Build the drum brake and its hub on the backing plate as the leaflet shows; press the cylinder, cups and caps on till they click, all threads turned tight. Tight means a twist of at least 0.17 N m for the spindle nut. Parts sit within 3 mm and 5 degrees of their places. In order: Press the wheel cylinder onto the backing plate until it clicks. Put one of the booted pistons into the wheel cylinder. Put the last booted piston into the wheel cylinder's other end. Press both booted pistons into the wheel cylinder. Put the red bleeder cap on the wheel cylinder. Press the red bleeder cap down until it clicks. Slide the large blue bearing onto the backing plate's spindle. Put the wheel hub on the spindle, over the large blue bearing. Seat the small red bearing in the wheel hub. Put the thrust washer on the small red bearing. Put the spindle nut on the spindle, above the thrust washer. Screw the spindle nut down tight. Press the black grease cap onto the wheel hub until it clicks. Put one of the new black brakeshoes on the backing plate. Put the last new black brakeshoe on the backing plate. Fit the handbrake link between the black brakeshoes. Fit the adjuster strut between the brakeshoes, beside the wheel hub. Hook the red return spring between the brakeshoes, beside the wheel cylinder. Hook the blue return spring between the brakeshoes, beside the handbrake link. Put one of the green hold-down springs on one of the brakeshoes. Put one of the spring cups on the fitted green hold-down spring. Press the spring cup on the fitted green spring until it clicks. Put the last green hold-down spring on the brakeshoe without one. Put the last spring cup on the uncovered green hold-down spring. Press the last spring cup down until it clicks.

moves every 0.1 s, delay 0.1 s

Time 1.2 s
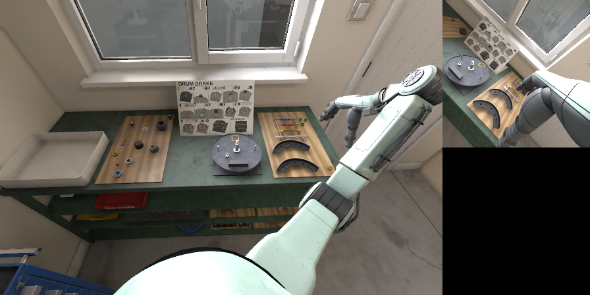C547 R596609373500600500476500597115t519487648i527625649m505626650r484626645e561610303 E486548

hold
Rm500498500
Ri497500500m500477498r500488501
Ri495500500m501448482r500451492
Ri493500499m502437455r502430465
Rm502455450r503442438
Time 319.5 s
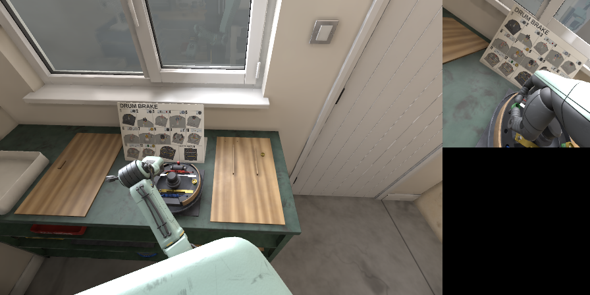C548 R422675366492600504503497600003t522539629i525568631m508554576r486552568e479653272 E570548

R501510500
R500510500
R500509500
R500506500
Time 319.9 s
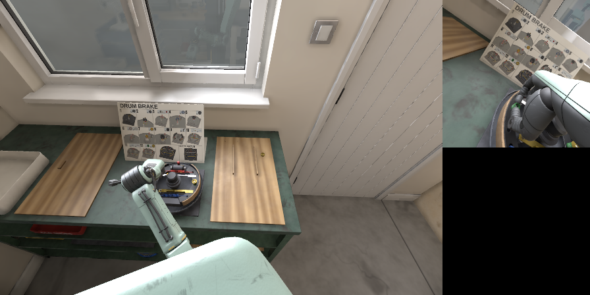C548 R423679366492599506503495600003t522539629i525568631m508554576r486552568e481655269 E570548

hold
hold
hold
Rt500502499i500498499
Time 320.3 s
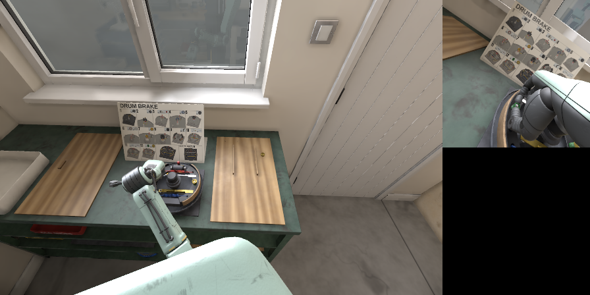C548 R422680366491599506503495600003t522539629i525568631m508554576r486552568e481655269 E570548

Rt499500500i500499500
Rt500499500i500501500
hold
Rt500499500i500501500
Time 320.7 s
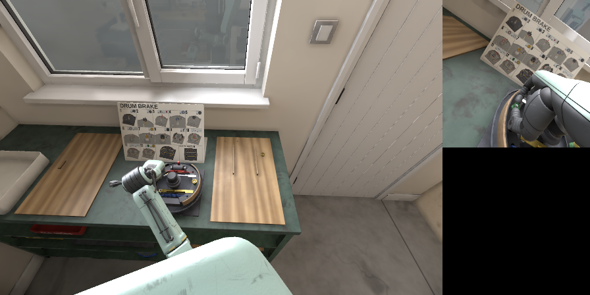C548 R423680366492599506503495600005t522538629i524570631m508554576r486552568e481655269 E570548

Rt500499500i500501500
Rt500498500i500502500
hold
Rt500499500i499503500m500499503r500499503
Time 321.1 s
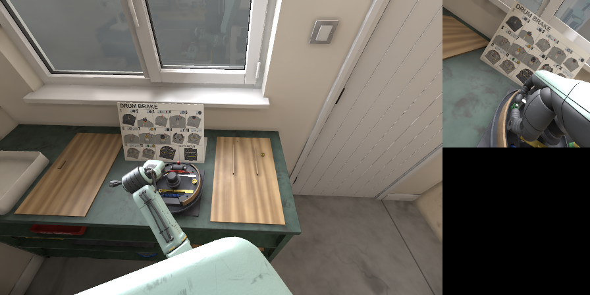C548 R423680366492599506503495600007t522537629i524571631m508554576r486552568e481655269 E570548

Rt500502500m500498508r500498506
Rt500503500m500498509r500499506
Rm500500507r500499506
Ri500500499m500501506r500499505
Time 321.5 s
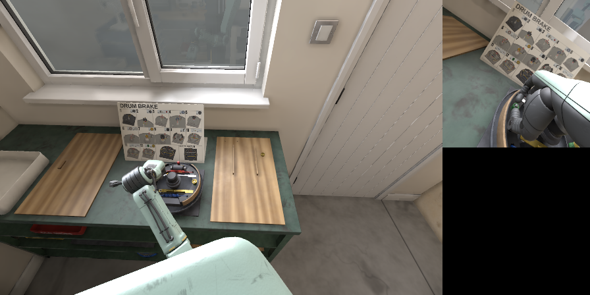C548 R423680366491599506503495600005t522538629i524574631m508552584r486551574e481655269 E570548

Rr500498505
hold
R500494500t500496500i499504500
R500485500t500493500i499507500
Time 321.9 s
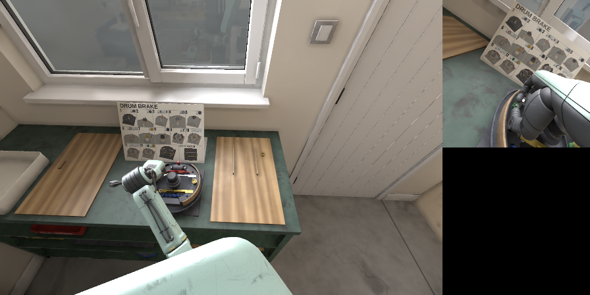C548 R423680366492599506503495600005t522539629i524574630m508553589r486548579e481655269 E570548

R501477500t500493500i499507500
R504472501
R513470505
R527470511499500499500
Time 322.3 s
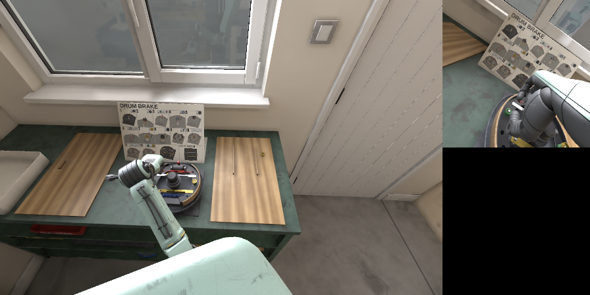C548 R424669366491599506503494600016t522532629i523582630m508553589r486548579e480654271 E570548

R540472516
R550475519499501499500
R555480520
R556482521499501498500
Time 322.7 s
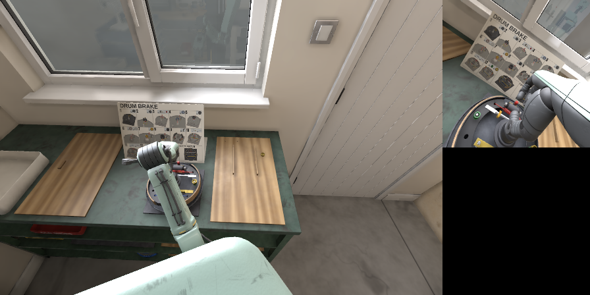C548 R443658373492600505504495600017t522531629i523582630m508553589r486548579e483652278 E570548

R556486521
R557490522499501499500
R558496522499501499500
R559501522500501498500
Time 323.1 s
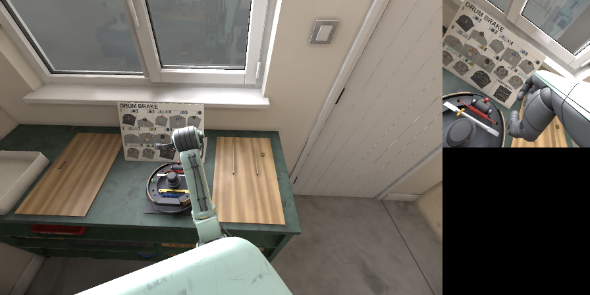C548 R468652383494600503505497600017t522531629i523582630m508553589r486548579e492650285 E570548

R558505522500502498500
R557508521
R557511521500501499500
R557514521499501498500
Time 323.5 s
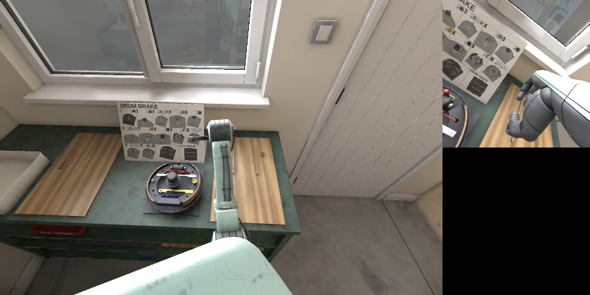C548 R494655392496600502506498600017t522531629i523582630m508553589r486548579e503648290 E570548

R556517521
R555520521500501499500
R553523520500502499500
R552526520
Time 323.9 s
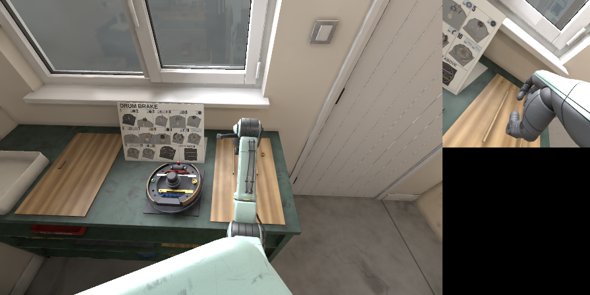C548 R519663401497600501507500600017t522531629i523582630m508553589r486548579e513646294 E570548

R551530519501501498500
R549532519501501498500
R546533517500501498500
R542531516
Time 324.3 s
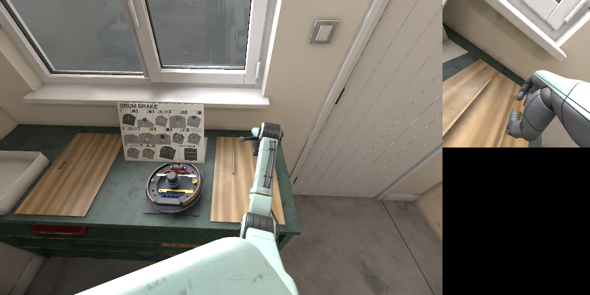C548 R541676410498600500509500600017t522531629i523582630m508553589r486548579e523642298 E570548

R535526513
R525519510501501499500
R515511506
R505504503
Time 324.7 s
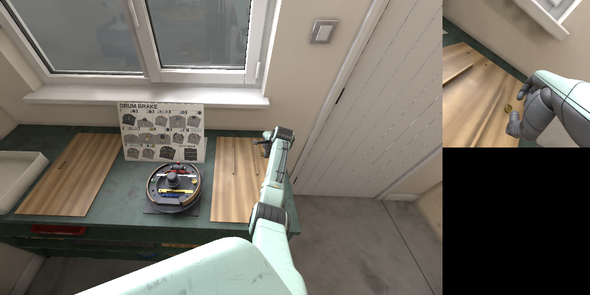C548 R555687414499600499510501600017t522531629i523582630m508553589r486548579e530636302 E570548

hold
hold
hold
hold
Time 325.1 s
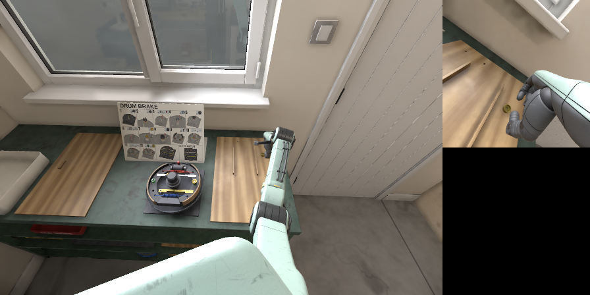C548 R556687415500600500510500600017t522531629i523582630m508553589r486548579e531635303 E570548

R497507500
R494514501
R494516501
R497514501
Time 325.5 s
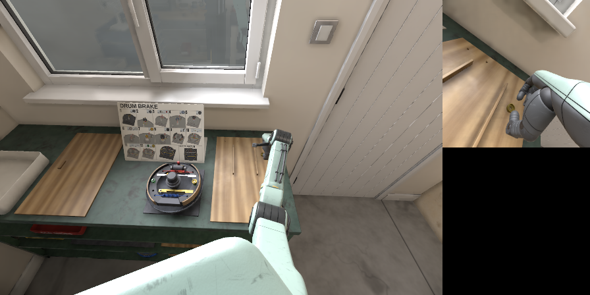C548 R554691415500600500510500600017t522531629i523582630m508553589r486548579e530635303 E570548

R499512500
R500509499
R500505499
hold
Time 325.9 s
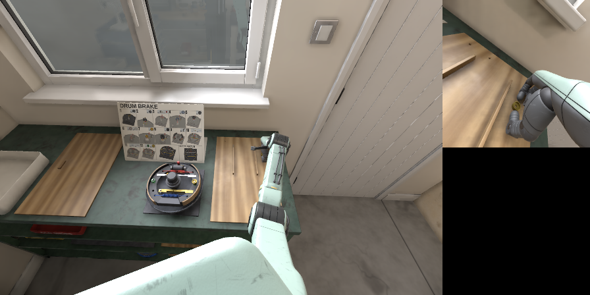C548 R554696415500600500510500600017t522531629i523582630m508553589r486548579e530636303 E570548

R500501500
hold
Rt500502500i500499501
Rt500505500i500496501
Ri500496501
Ri501495500
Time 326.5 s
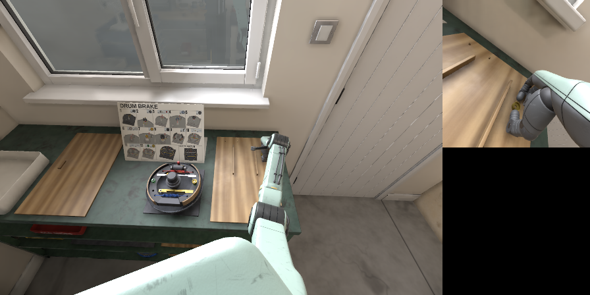C548 R554696416500600500510500600012t522534629i523579631m508553589r486548579e530636303 E570548

Ri501495500
Rt500501500i501495500
Rt500502500i500495501
Rt500499499i499500500
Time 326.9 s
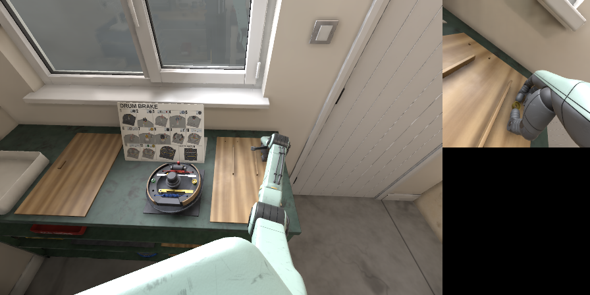C548 R554696415500600500510500600008t522536629i524574630m508553589r486548579e530636303 E570548

Rt500501498i500499499m500500498r500500498
Rt501502498m500500496r500500496
Rt501504499i501497499
Rm500500496r500500496
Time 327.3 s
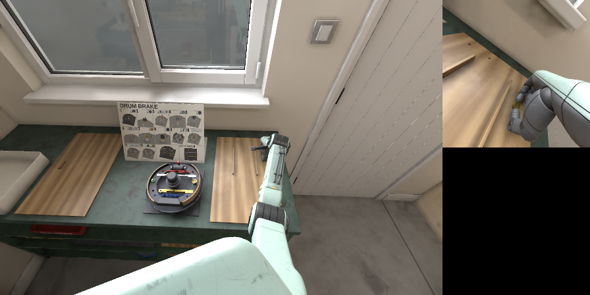C548 R554696415500600500510500600007t523537628i524573630m508553586r486549577e530636303 E570548

Rm500500496r500500497
Rt500503499i500497499m500500496r500500497
Rm500500496r500501497
R500499500m500500496r500501497
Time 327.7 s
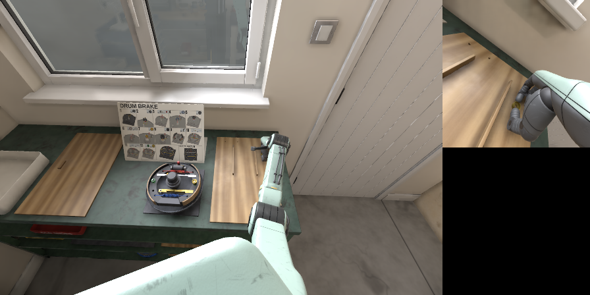C548 R554696415500600500510500600006t523537628i524573630m508553581r486549573e530636303 E570548

R500492500
R499484500r500501498
R497477499
R494473497
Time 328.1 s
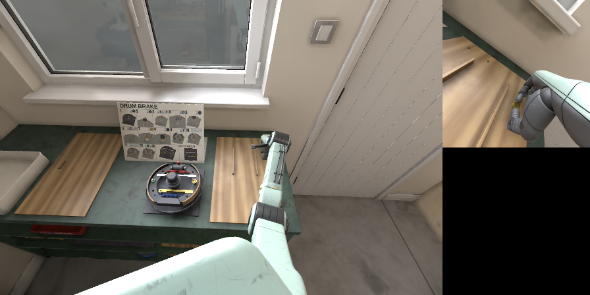C548 R553691415500600500510500600006t523537628i524573630m508553578r486550570e530636303 E570548

R484468494
R472466489
R461466485499499500500
R455467483
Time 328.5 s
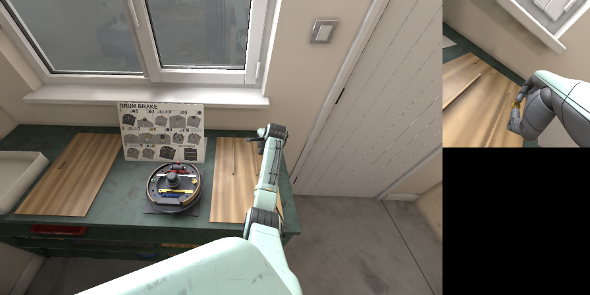C548 R544677412500600501510499600006t523537628i524573630m508553578r486550569e526639300 E570548

R452468482
R451470481
R449472481
R447475480498499501500
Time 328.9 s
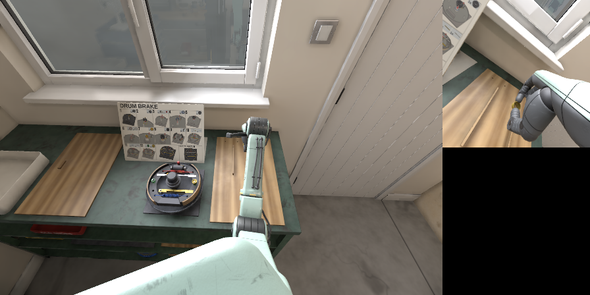C548 R524663404500600501509499600006t523537628i524573630m508553578r486550569e517643296 E570548

R446478479
R445482479498499500500
R444486479
R443489479
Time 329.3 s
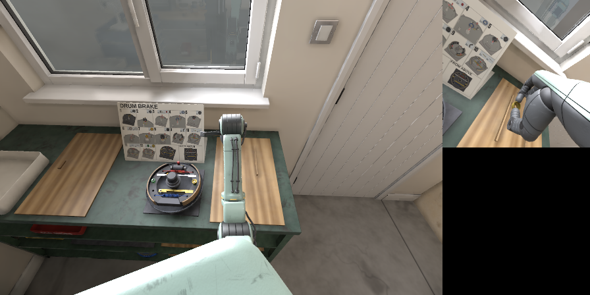C548 R500654395500600499508501600006t523537628i524573630m508553578r486550569e507646294 E570548

R443492478
R443494478499499500500
R443497478
R443500478499499501500
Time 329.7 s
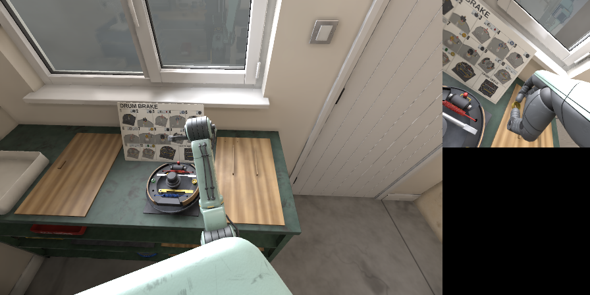C548 R475651385501600499508501600006t523537628i524573630m508553578r486550569e495647291 E570548

R444505478
R445510479499499500500
R446515479
R446518479499499501500
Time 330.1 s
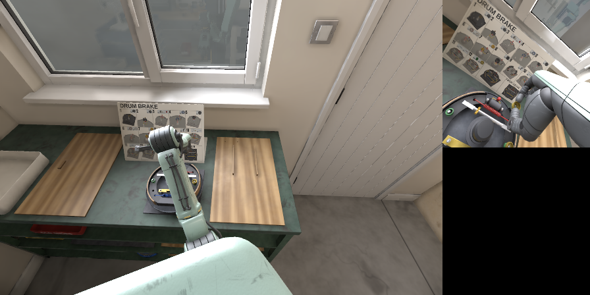C548 R451654376501600498507502600006t523537628i524573630m508553578r486550569e485648286 E570548

R447521480499499501500
R450523481
R460527484
R472530488
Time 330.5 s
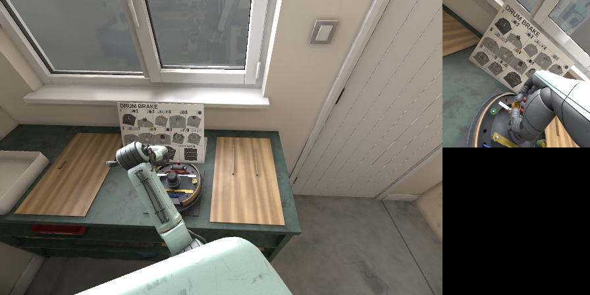C548 R428664367500600497506503600006t523537628i524573630m508553578r486550569e476648280 E570548

R486528494
R495523498
R499512499
R500504499
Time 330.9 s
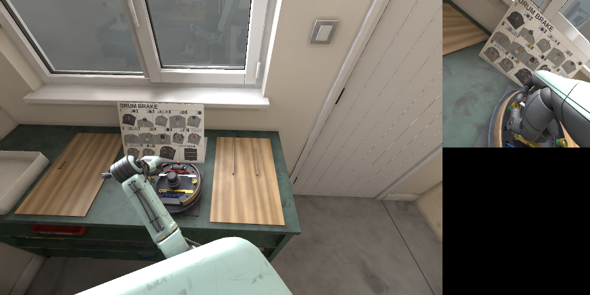C548 R422675365500600497506503600006t523537628i524573630m508553578r486550569e475650275 E570548

hold
hold
R501502501
R501504501501500500500
R500505500502500500500
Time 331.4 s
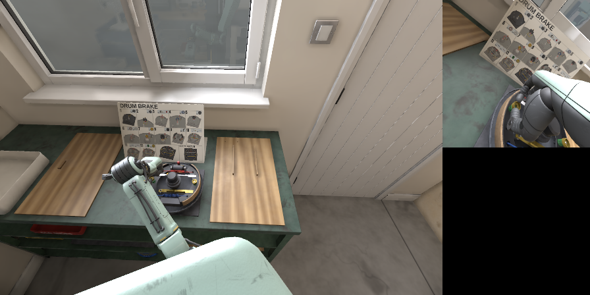C548 R422676365500600497506503600006t523537628i524573630m508553578r486550569e475651275 E570548

R500504500
hold
hold
R500500500
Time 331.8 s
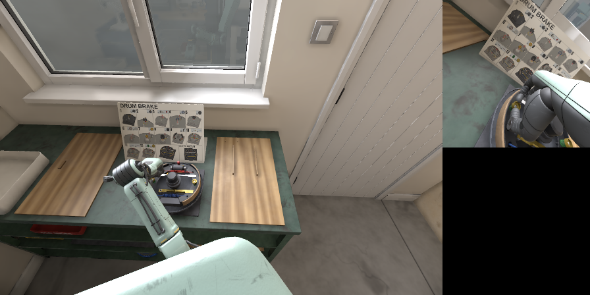C548 R422677365500600499506501600006t523537628i524573630m508553578r486550569e476651274 E570548

hold
Rt499502500
Rt500501500i500499500
Rt500499500i500501500
hold
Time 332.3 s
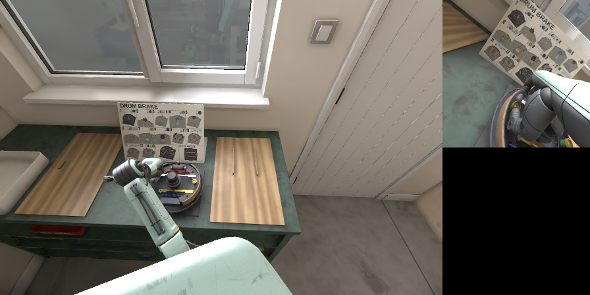C548 R422677365500600499506501600007t522537629i524573630m508553578r486550569e476651274 E570548

Ri500501500
Rt501499500i500501500
Rt501498500i500502500
Rt500498500
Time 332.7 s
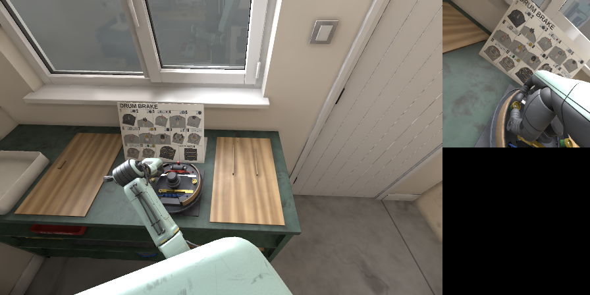C548 R422677365500600499506501600008t522536628i524574630m508553578r486550569e476651274 E570548

R500499500i500503500m500499504r500499504
R501496500501500500500t499500500m500500507r500499506
R501492500m500500507r500499507
R501494500m499500507r500499506
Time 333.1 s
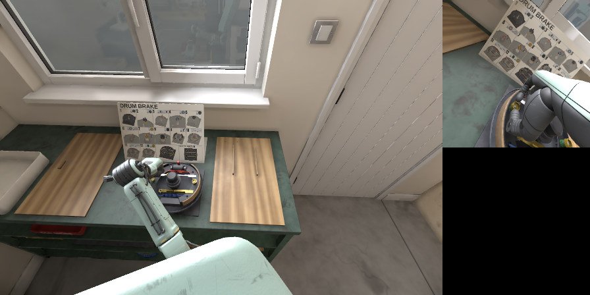C548 R423677365500600499506501600011t523534628i524577630m508552582r486549573e476651274 E570548

Ri499500500r500499504
hold
Rm500500501r500500501
Rt500502500i500499500m500500501r500500501
Rt500505500i500495500
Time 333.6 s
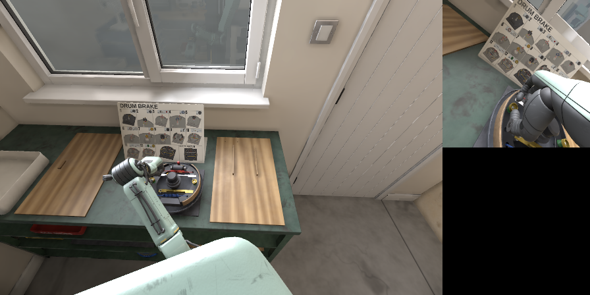C548 R423675365500600500506500600011t522534628i523578630m508552589r486548579e476651274 E570548

hold
Ri500495500
Ri500495500
Rt500501500i501495500
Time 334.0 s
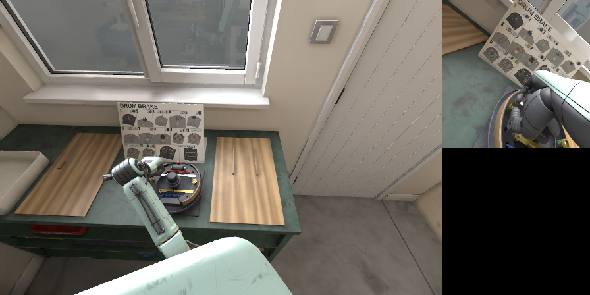C548 R423675365500600500506500600004t522539629i524573630m508552589r486548580e476651274 E570548

Rt500502500i501495500
Rt500503500i501495500
Rt500504500i500495500
Rt500504500i500495500
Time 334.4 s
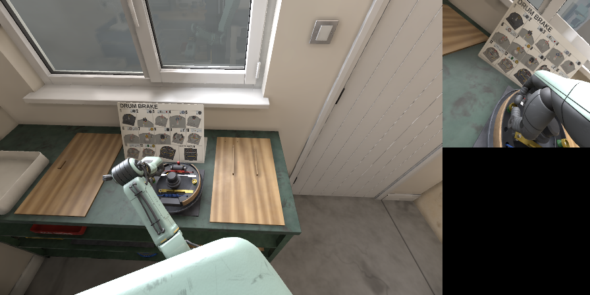C548 R423675365500600500506500600000t522541629i525567631m508552589r486548580e476651274 E570548

Rt500504500
Rt500504500
Rt500504500
R500503500t500505500
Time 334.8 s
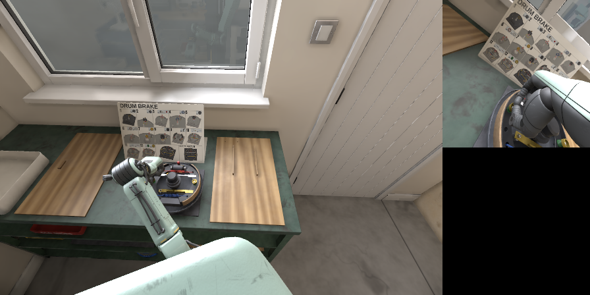C548 R423675365500600500506500600000t522546629i525563631m508552589r486548580e476651274 E570548

R500506500t501502498i501497498
R500509499m500500497r500501497
R500512499t502508495i502491495r500500497
R500514499t503516491i503485491m500500496r500500496
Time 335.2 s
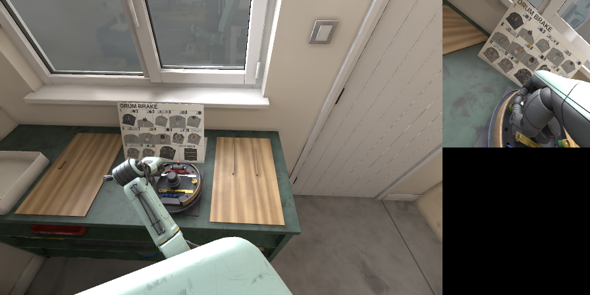C547 R422676366500600500506500600000t522547628i526562629m508552589r486548579e476651274 E570548

R500516498t503520489i503482489m500500496r500500497
R500519498m500500496r500500497
R500521498m500500496r500500497
Rm500500496r500501497
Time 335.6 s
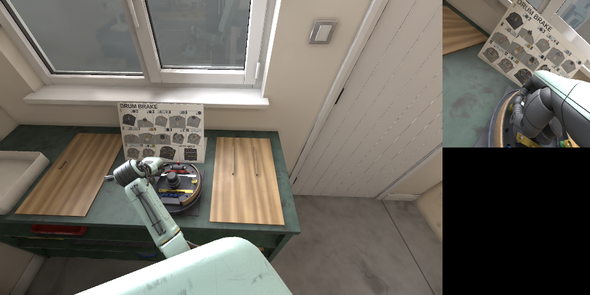C547 R422677367499600501506499600000t522548626i526561628m508552583r486549574e476652274 E570548

Rm500500496r500501497
R500515498m500500496r500501497
R500508498m500501497r500501497
R500501498
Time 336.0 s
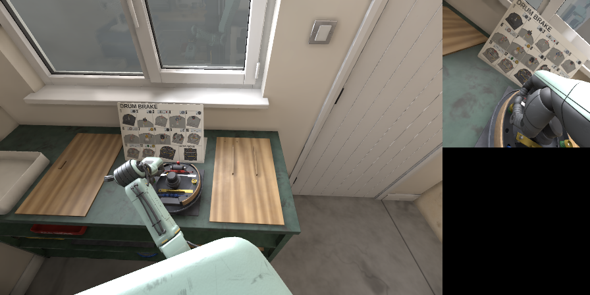C547 R422677367499600501506499600000t522548627i526561628m508552578r486550570e476652274 E570548

R500494498m500502499r500501498
R500494498r500501499
R500496499r500501499
Rt504520488
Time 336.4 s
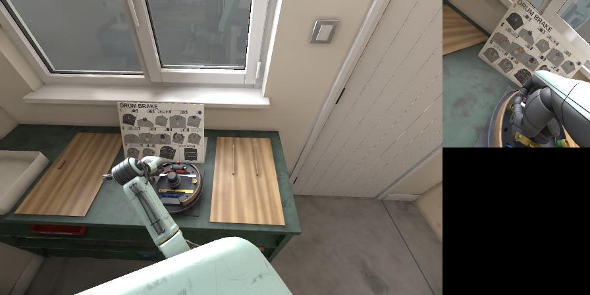C548 R423675365500600500506500600000t522549628i526561629m508554576r486551568e476651274 E570548

hold
R500498500t504519488
R501490500t502509497i501493497m500499503r500499503
R501480499t499487507i497516507m500498509r500499506
